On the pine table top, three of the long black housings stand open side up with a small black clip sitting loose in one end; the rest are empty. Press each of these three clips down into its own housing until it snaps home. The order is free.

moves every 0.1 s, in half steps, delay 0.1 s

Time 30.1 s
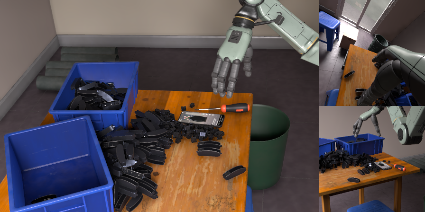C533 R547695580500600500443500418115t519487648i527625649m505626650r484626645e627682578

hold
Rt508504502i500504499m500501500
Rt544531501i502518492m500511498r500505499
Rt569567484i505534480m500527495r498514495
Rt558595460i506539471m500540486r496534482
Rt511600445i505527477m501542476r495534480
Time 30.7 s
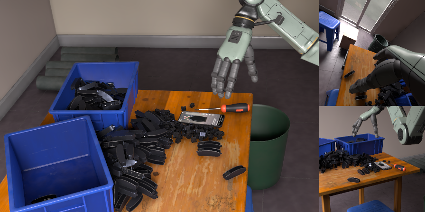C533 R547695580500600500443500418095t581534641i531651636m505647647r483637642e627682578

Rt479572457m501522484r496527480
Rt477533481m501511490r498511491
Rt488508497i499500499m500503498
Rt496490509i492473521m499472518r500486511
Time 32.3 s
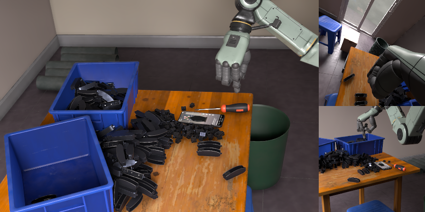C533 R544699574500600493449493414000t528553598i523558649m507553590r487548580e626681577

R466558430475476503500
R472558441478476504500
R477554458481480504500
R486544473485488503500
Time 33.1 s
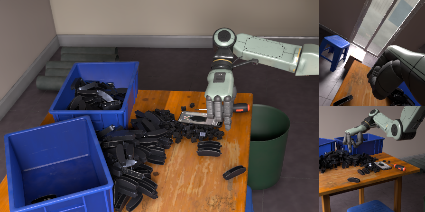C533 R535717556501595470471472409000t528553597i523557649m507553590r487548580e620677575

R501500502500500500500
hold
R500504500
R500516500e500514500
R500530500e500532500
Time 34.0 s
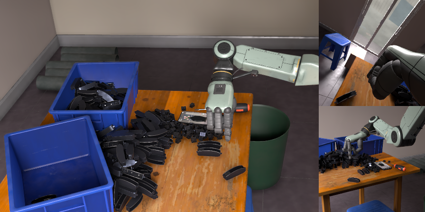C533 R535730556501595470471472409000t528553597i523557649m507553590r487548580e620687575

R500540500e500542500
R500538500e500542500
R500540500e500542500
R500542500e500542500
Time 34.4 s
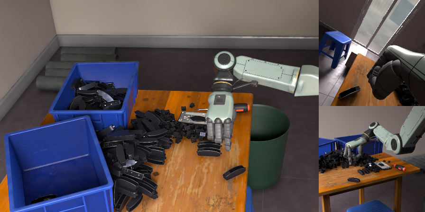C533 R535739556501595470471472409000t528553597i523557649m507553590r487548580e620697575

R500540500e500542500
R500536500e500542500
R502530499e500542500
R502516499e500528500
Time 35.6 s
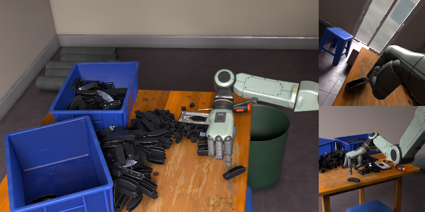C533 R536754556502595470471472409000t528553597i523557649m507553590r487548580e620707575

R500520500
R500514500
R500512500
R500512500
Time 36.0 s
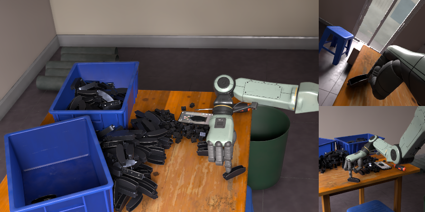C533 R535758555501595470471472409000t528553597i523558649m507553590r487548580e620707575

R502512499506512495500
R502512496515526489500
R502514496518532487500
R502518496516532488500
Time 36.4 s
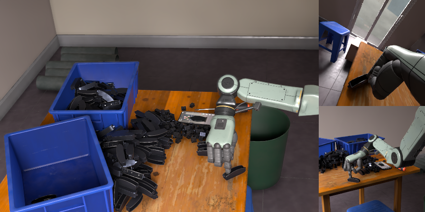C533 R535758555503597477456481412000t528553597i523558649m507553590r487548580e625712572

R503520498515532487500
R503524498514530485500
R503530498510518490500
R504536499
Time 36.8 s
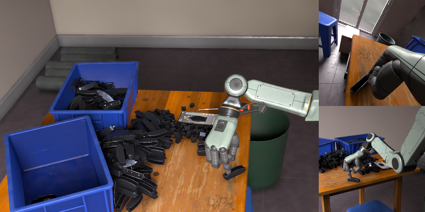C533 R535758555506599485439492421000t528553597i523556648m507553590r487548580e628715568

R505542504i500501500
R505546504504500495500
R507546502506502491500
R510548503509502489500i499504501
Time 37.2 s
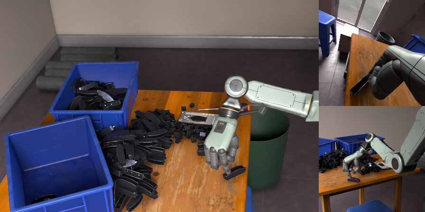C533 R535759554507599486438493422000t528553597i524554647m507553590r487548580e627714568

R511548505507500490500i499505502
Ri499506502
Ri499507503
hold
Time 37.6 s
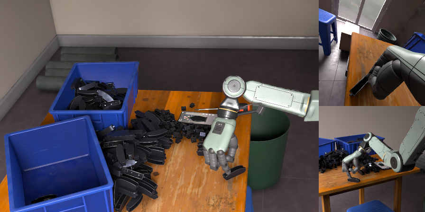C533 R535759554509599488438496422000t528553597i524554647m507553590r487548580e626714568

R512546506504500495500i499506502
R514542505506500491500
R512536503509500489500i499503501
R508524501511500485500i499502501
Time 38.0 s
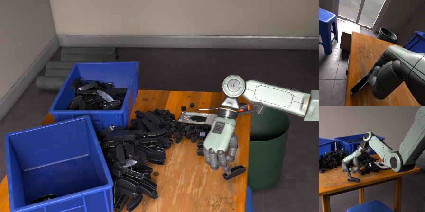C533 R535759554512599490438500422000t528553597i523556648m507553590r487548580e626713567

R507510500515500479500
R503502500516500481500i500500499
R500496500514500485500i500501500
R500480500505500494500
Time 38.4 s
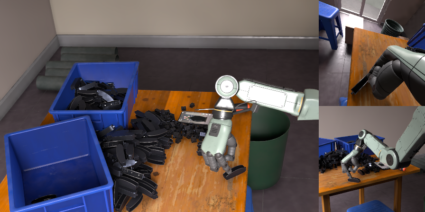C533 R536758555525597500439516423000t528553597i523556648m507553590r487548580e620710566

R501464502498500504500i499504501
R505464504491500511500i500499500
R505470504488500514500i500499500
R502482503491500509500
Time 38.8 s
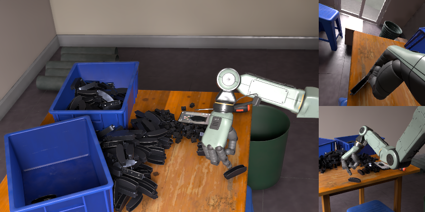C533 R536751555518598495438508422000t528553597i523558649m507553590r487548580e623711567

hold
hold
R499502498
hold
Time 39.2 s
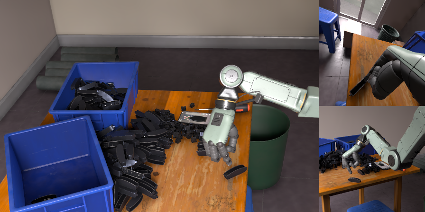C533 R536750555517598494438506422000t528553597i523557649m507553590r487548580e623712567

R498496507498502501500
R493488518496504505500
R485482533494510509500
R475480553491514514500
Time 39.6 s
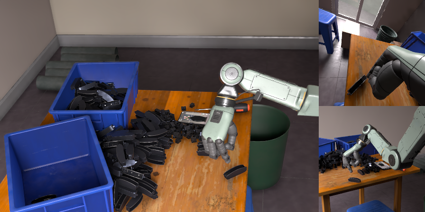C533 R534748559513599491435502424000t528553597i523557649m507553590r487548580e624711569

R466486569490518517500
R464496576490520520500
R462506577490522520500
R462514577490522520500
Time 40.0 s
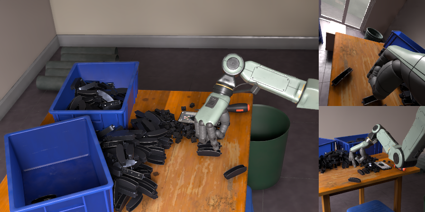C533 R525747575497598482425486435000t528553597i523557649m507553590r487548580e625711577

R467524566490518517500
R475530553492516516500
R483528535494512512500
R491524519496508508500
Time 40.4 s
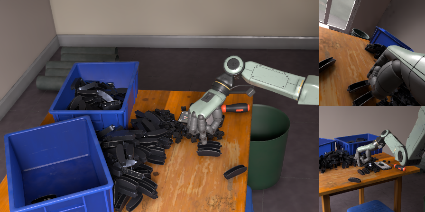C533 R519752586484596476420474446000t528553597i523557649m507553590r487548580e626710582

R496516508499504506500
hold
hold
hold
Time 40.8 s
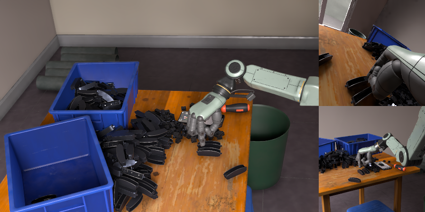C533 R518754587482595476420471447000t528553597i523557649m507553590r487548580e627710583

R500512500500502500500
R499522498
R499522498
R500514500502502499500
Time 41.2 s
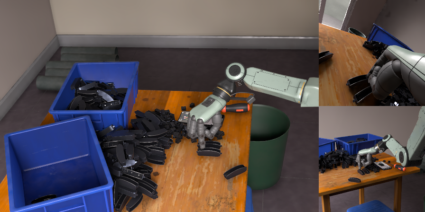C533 R518758587482595476419471448000t528553597i523557649m507553590r487548580e627710582

R500510497504514492500i500501500
R499512496505526484500
R499514496505530479500i500502501
R501516494505532479500i499504501
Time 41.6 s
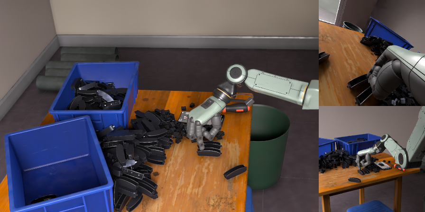C533 R518758587487597481410480461000t528553597i523558649m507553590r487548580e628712579

R501518494505532479500i499502501
R502522496502530479500i500498499
R503526498502518486500
R504534499502506493500
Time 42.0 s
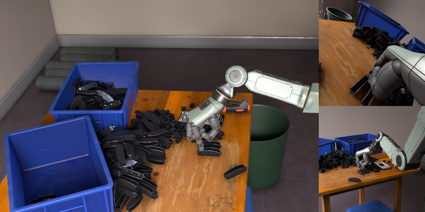C533 R517758587495599484403492479000t528552597i523557649m507553590r487548580e628713576

R507538500i500501500
R509542499501500494500i500501500
R509542499500500490500
R508544497501500484500
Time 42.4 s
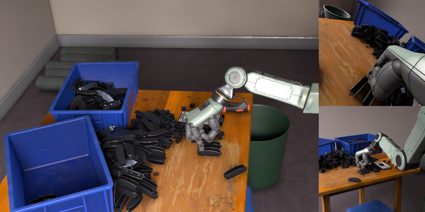C533 R517759587495599484402492480000t527552597i524555648m507553590r487548580e627713576

R509544496501500484500
hold
hold
R514538495500498490500
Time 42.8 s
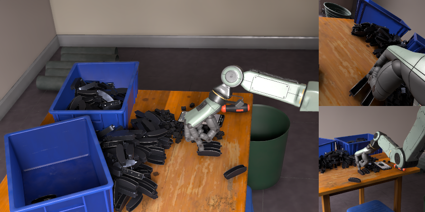C533 R517759587499599485402496480000t527551597i524555648m507553590r487548580e625711576

R514532495501498484500
R509520496499500478500i499503501
R508506497500500476500i499503501
R503500498501500474500
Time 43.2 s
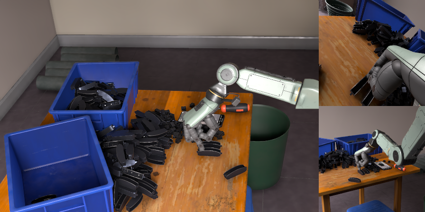C533 R518759587511598485402508480000t527552597i523557649m507553590r487548580e620707577

R500492500501500477500
R500478500500500490500
R500466500499500506500
R504464499499500516500i500501500
